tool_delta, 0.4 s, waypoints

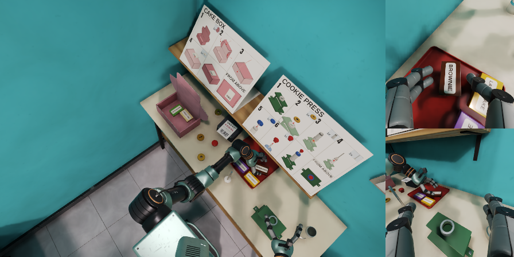R 426 1205 97, 28 34 90, 95 0 -30, 126, tips 0 -75 146, 12 74 147, -12 74 147. L 406 1364 404, 62 76 -19, -37 7 -93, 64, tips 0 41 146, 12 -40 147, -12 -40 146. Base. Camera 2238, 2 91 42, 100 -2 0

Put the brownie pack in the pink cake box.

R500500500 L486502526500500500494t500498500i500502500m500502500 B500500500
